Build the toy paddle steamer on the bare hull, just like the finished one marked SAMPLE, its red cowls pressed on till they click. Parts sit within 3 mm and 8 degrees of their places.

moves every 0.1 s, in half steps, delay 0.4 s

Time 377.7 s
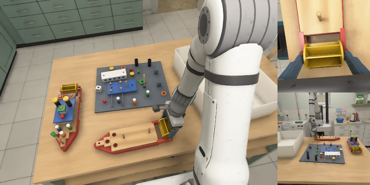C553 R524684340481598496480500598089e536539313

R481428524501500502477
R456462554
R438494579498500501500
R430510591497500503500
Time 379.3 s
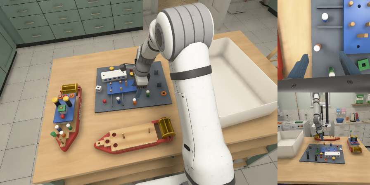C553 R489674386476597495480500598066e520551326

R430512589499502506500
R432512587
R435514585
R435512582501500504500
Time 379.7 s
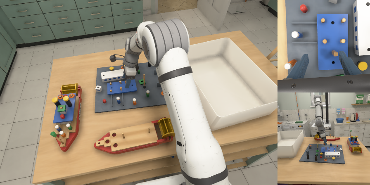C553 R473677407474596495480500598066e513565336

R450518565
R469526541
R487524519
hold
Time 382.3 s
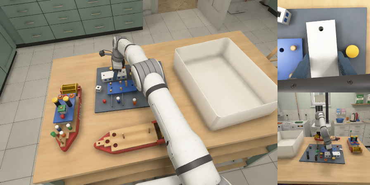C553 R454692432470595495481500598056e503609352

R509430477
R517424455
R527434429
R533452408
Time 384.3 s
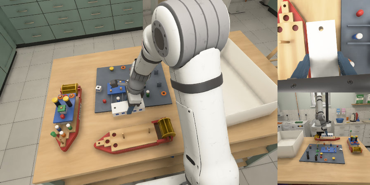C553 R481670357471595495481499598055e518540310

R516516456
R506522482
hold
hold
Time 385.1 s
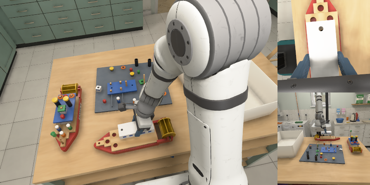C553 R489671333471596494480500598055e522533298

R498508501
R498510501
R500510500
R502510499
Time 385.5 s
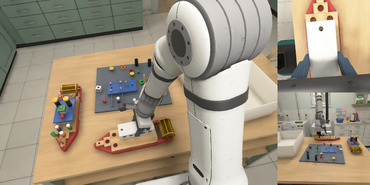C553 R489671333471596494480500598055e522533298

R500510500
R500510500
R500510500
R500510500
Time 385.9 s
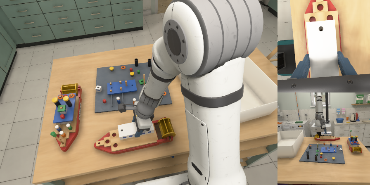C553 R489674333471596494480500598055e521534300

R500510500
R500510500
R500510500
R500510500
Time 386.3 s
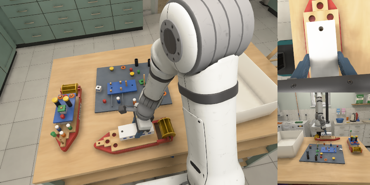C553 R489676333471596494480500598055e520535302

R500510500
R500510500
R500510500
R500510500
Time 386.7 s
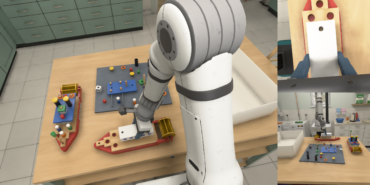C553 R489678333471596494480500598055e519536304

R501510502
R501510502
R500510500
R500512500
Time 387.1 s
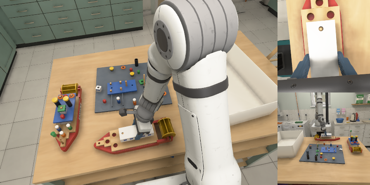C553 R489681333471596494480500598055e518538306

R500512500
R500510500
R500508500
R500506500
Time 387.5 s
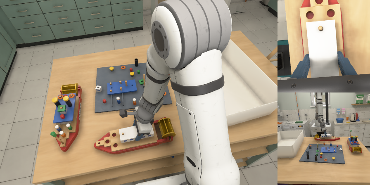C553 R489683333471596494480500598055e517539309

hold
hold
R500500500500500500510
hold
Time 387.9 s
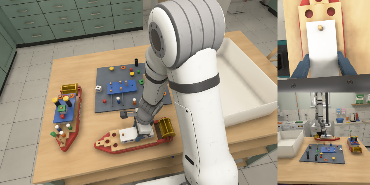C553 R489685333471596494480500598055e516541311

hold
hold
R500496500
R500480500
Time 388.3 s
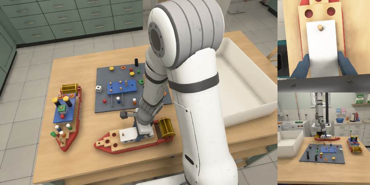C553 R489686333471595494480500598061e516541311

R500458500
R498432501
R496418511500500500540
R486440546500500497500
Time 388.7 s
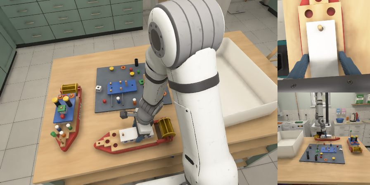C553 R489685333471595494480500598065e516541311

R477474582499502493500
R469502604497502490500
R468510606498502488500
R470510605500502487500
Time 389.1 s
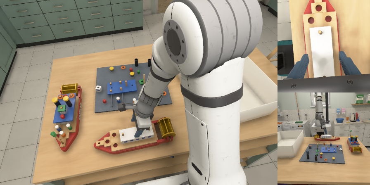C553 R488671335471596495480499598065e521534300

R470510605499502486500
R468512606499502486500
R470512605500502487500
R472510604501502486500
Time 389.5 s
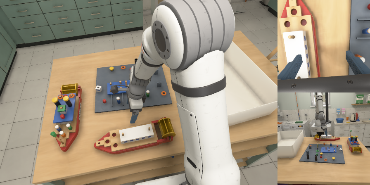C553 R482671355478597494481502598099e518538307

R470510605500504484500
R467510605499504486500
R469510604500502487500
R472510598500502490500
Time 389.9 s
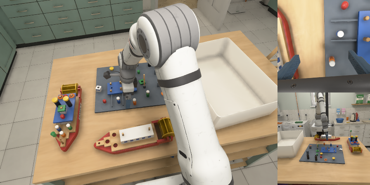C553 R476673377488599493483505598105e511548320

R474510588501502492500
R481518562
R490524535
R496518511
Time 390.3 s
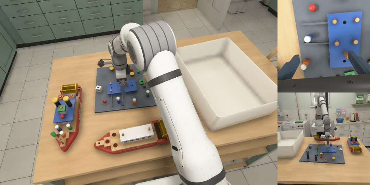C553 R470675399498600492486508599105e505563332

hold
hold
hold
R500500500
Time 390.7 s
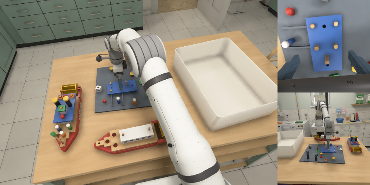C553 R467679410501600491487509599105e501577340

R500502500
R500512500
R499526498
R499540498
R500546500
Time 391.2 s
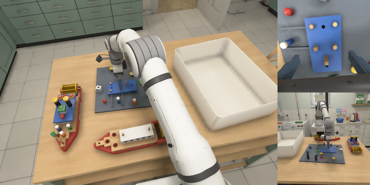C553 R467679410501600492487508599105e501578340

R502546499
R500540500
R500530500
R500518500
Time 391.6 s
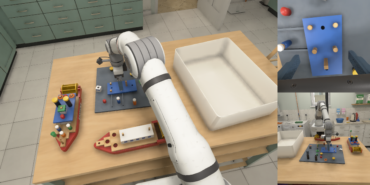C553 R467683410501600492487508599105e500580341

R500508500
hold
hold
R500500500500500500472
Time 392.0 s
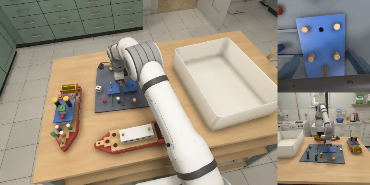C553 R467692410501600492487508599105e500585343

hold
hold
hold
hold
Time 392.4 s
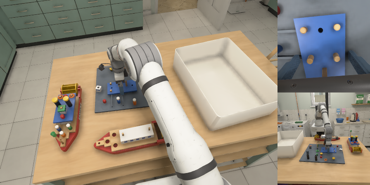C553 R467693410501600492487508599105e499586344

hold
R502496499
R500480497
R501462494500502500500
R504452486500514500500
R508452478500526500500
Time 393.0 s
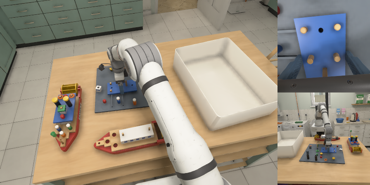C553 R467694410501600492487508599091e499586344

R510460474500536500500
R508470472502538499500
R507478471502540499500
R507482471500540500500
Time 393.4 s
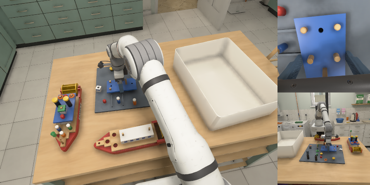C553 R467688409500600492490508599091e500581342

R509486470500540500500
R510488468500538500500
R510490465500538500500
R510490465500538500500
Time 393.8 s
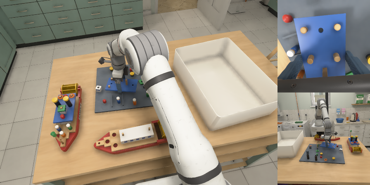C553 R469681403499600493517507598091e502572337

R510492465500540497500
R509492467500540497500
R509492467502540499500
R512494467500538500500
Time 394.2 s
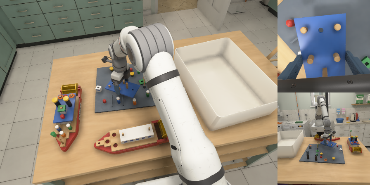C553 R470679398497600494540507591091e504565333

R510492468500538500500
R510494468500540500500
R509492467502540499500
R512492467502538499500
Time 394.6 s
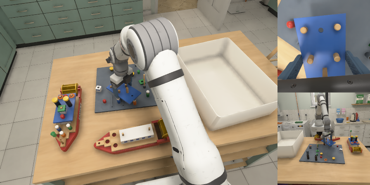C553 R473678390496600496567506574091e505559329

R512492467499538498500
R512492467499540498500
R509492467499540498500
R509492467502538499500
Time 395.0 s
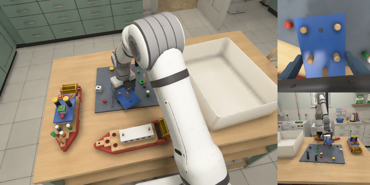C553 R475676383495600497585505552091e507554324

R510494465500538500500
R510494465500540500500
R512492467499540498500
R510492468500540497500
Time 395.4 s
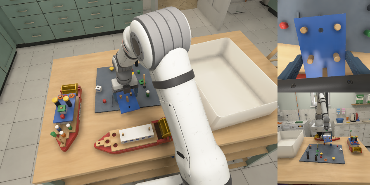C553 R477675377496600499596505526091e508550320

R510492468499540498500
R510494465499538498500
R510492465500538500500
R510492465502538499500
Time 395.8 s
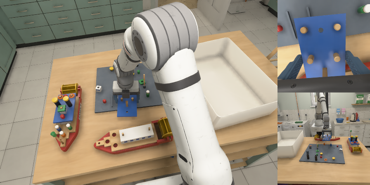C553 R479674370496600500600504498091e509546315

R510492465499540498500
R512494467499540498500
R510494468499540498500
R510492465499538498500
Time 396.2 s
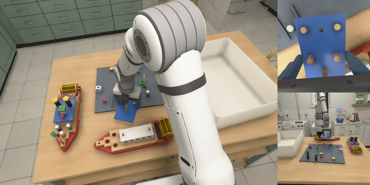C553 R481673364497600501597503474091e510542311

R510492465499538498500
R510492465500540500500
R512494467500540500500
R510492465499540498500
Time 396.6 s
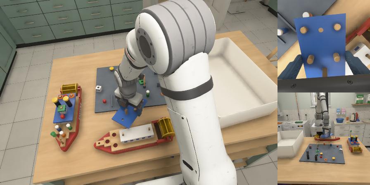C553 R483671356498600501583502445091e512539306

R510492465499538498500
R509492467499538498500
R510494465497540500500
R512494464498540501500
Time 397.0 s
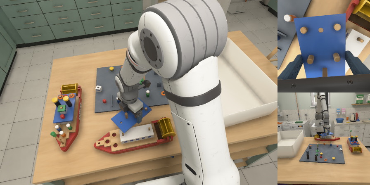C553 R485670349499600502565502424091e513536301

R514502457500536500500
R515510452499530498500
R510524465499518498500
R506532485
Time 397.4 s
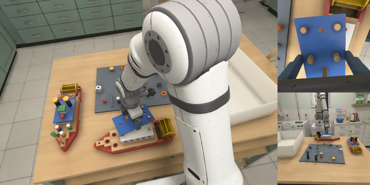C553 R487669342500600501541501409091e515534297

R502526496
hold
hold
R500498500
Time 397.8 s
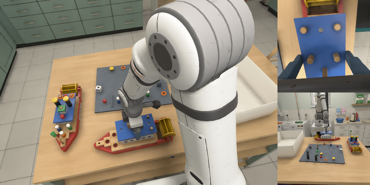C553 R489670334500600500521500402091e515533294

hold
R500504500
R500508500501502502500
R500510500
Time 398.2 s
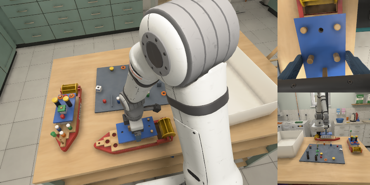C553 R490674333500600500520500402091e514534297

R500510500
R500510500
R500510500
R500510500
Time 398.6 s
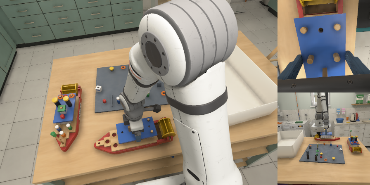C553 R490675333500600500520500402091e513534297

R500510500
R500510500
R500508500
R500508500
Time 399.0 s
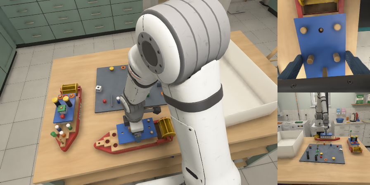C553 R490677333500600500520501402091e512535299

R500510500
hold
hold
hold
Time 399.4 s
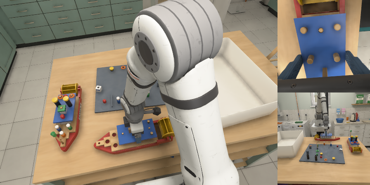C553 R490680333500600500520501402091e511537301

R500500500500500500510
hold
hold
hold
hold
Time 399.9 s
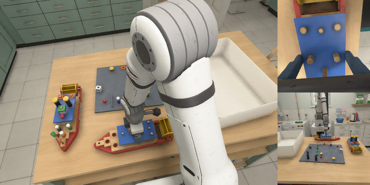C553 R490681333500600500520501402091e510537302

hold
R502488499
R502468499
R500440500
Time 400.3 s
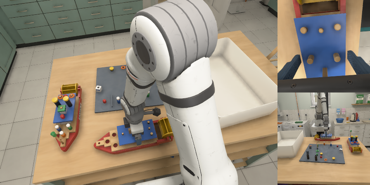C553 R490681334500600500520500402101e510537302

R499414498
R494404505500500500460
R486408517500500500460
R467442538499508498460
R446494560499520498500
